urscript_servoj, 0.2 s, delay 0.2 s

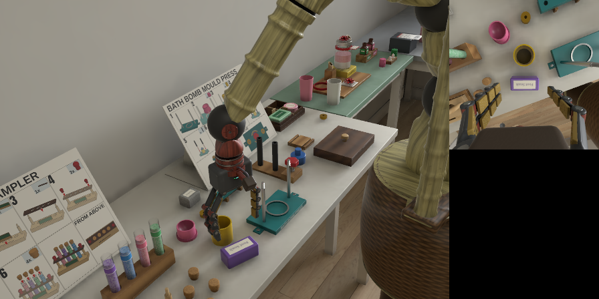R joints -57 15 33 97 -1 35 68, 318 443 114, 1 -1 -100, -17 -99 1, 107. Torso joints 244. Base. Camera -325 990 820, 66 -55 -51, -67 -74 -8
servoj([-0.9982, 0.2671, 0.5715, 1.6944, -0.0176, 0.6089, 1.1843])
rq_move(48)
set_torso([0.244])
set_base([0.000, 0.000, 0.0000])

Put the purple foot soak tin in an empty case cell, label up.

servoj([-1.0077, 0.2999, 0.5945, 1.6850, -0.0062, 0.5585, 1.2234])
set_base([0.000, 0.000, 0.0001])
